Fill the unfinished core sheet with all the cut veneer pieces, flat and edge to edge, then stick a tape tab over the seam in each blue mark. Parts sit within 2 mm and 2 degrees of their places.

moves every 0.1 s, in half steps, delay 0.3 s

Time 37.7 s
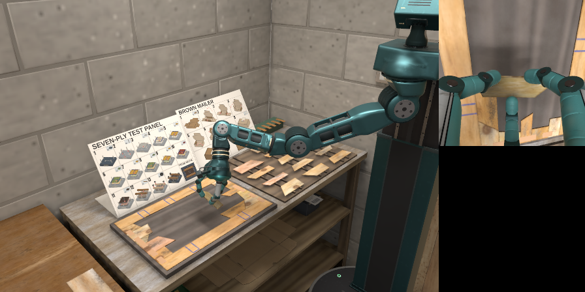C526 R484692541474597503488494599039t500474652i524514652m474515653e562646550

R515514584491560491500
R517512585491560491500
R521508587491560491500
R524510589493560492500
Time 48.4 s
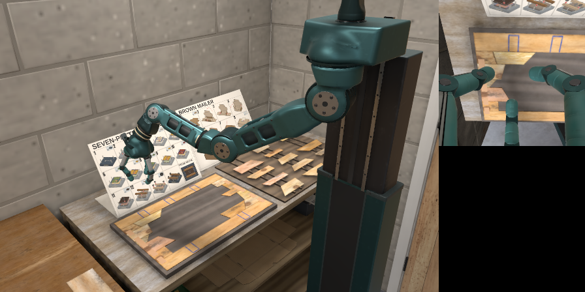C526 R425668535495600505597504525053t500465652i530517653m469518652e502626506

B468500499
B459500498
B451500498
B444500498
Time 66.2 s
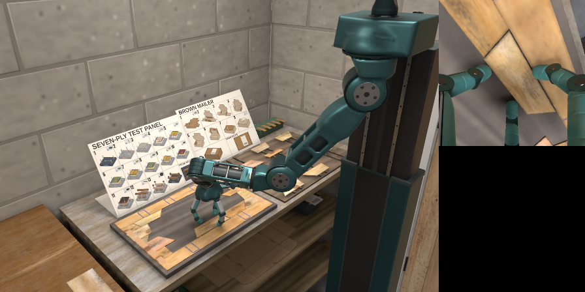C526 R485710528504600495468496405062t500460652i534520652m466520652e541648499

R504500497t500501500
R503500499
R499498502
R499492502
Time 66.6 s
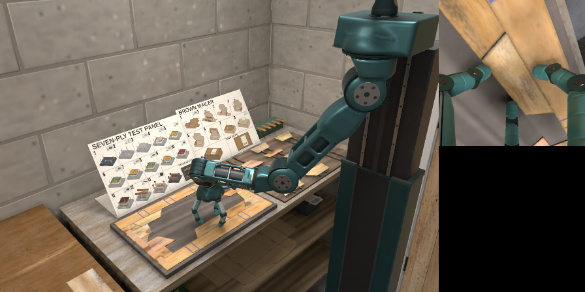C526 R486709527503600495468496405063t500460652i534520652m466520653e543649499

R499484502t500501500
R499474502
R499466502
R500464500
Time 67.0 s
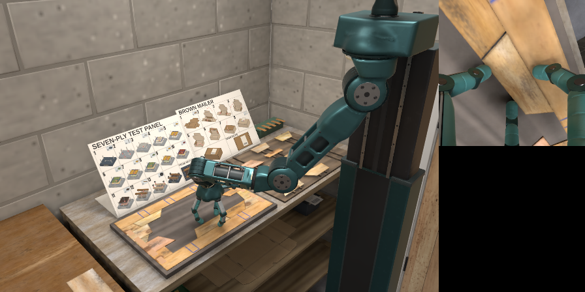C526 R486709527504600495468496405062t500461652i534520652m466520653e542649499

R500468500
R500478500
R500486500
hold
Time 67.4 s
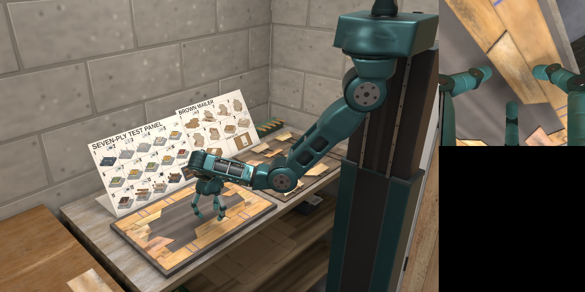C526 R485701527504600495468496405062t500461652i534520652m466520653e542649499

hold
R500500500
hold
hold
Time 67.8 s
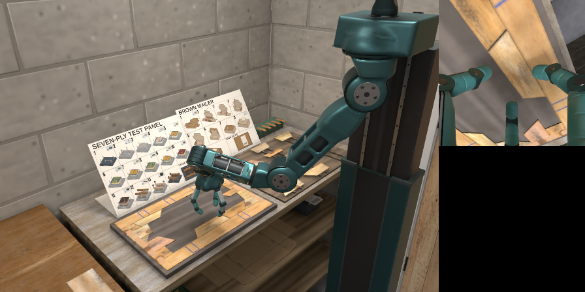C526 R485699527504600495468496405062t500461652i534520652m466520653e542649499

B500500498
B500500493
B500500485
B500500477
B500500469
B500500462
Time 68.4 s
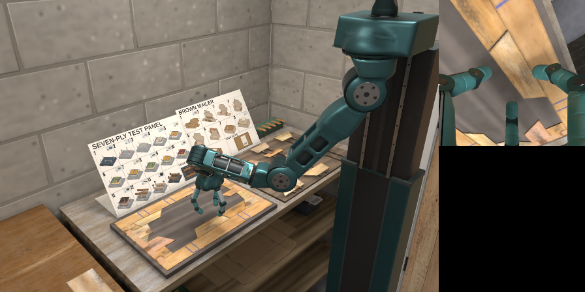C526 R486699529504600495467496406062t500461652i534520652m466520653e541649500

B500500455
R501500503 B500500449
B500500442
B500500437
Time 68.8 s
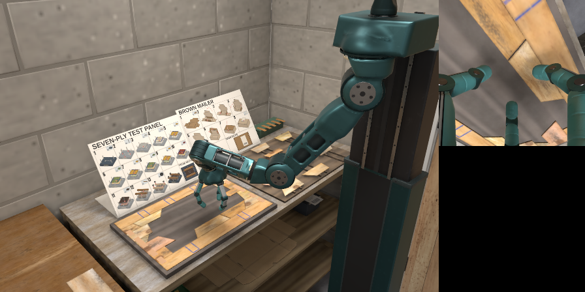C526 R489699541503600495458496409062t500461652i534520652m466520653e542649507

B500500432
B500500428
B500500424
B500500421
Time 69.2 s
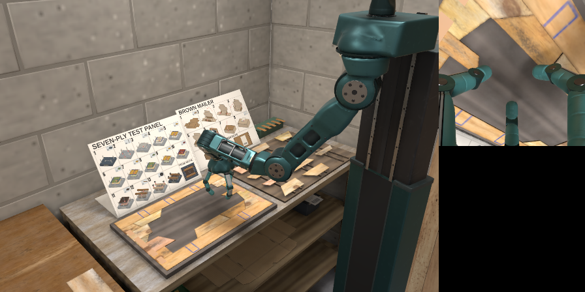C526 R496699558502600494445496417062t500461652i534520652m466520653e543649516

B500500418
B500500417
B500500416
B500500416
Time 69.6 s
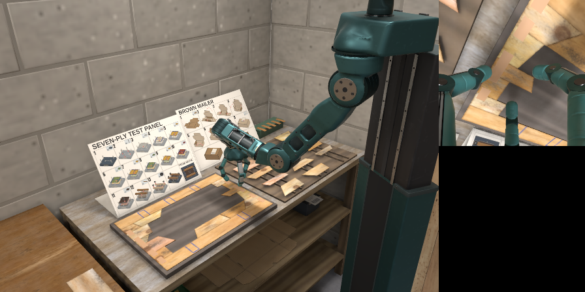C526 R512699581501600494427496431062t500461652i534520652m466520653e548649529

B500500416
B500500418
B500500420
B500500423
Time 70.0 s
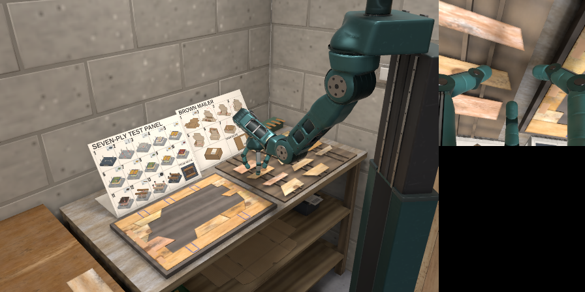C526 R538699604499600494411496454062t500461652i534520652m466520653e559649546

B500500426
B500500430
B500500436
B500500442
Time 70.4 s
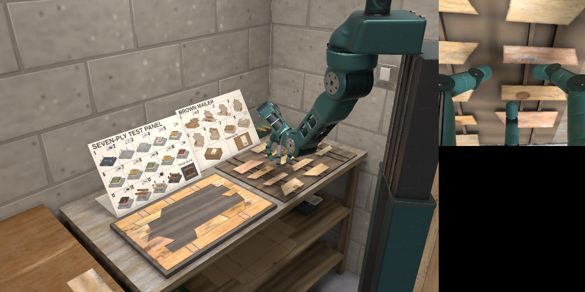C526 R564699617498600494403496477062t500461652i534520652m466520653e570649555

B500500447
B500500454
B500500461
R498498499 B500500468
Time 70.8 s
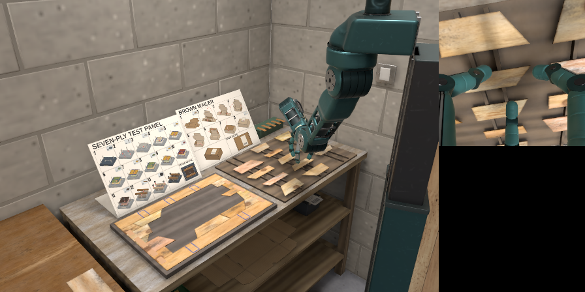C526 R586699622496600495400496495062t500461652i534520652m466520653e581649560

B500500475
R498500499 B500500484
B500500491
R498500499
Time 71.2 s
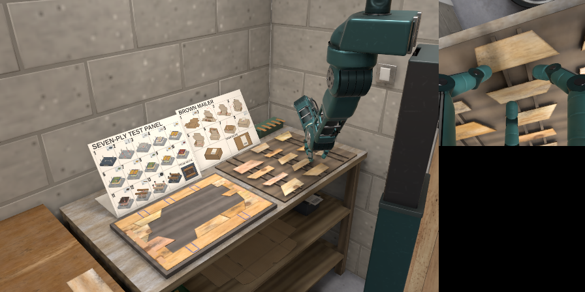C526 R599699624496600495400496507062t500461652i534520652m466520653e586649562

hold
hold
hold
R495498504500492500500t500499500i501500500
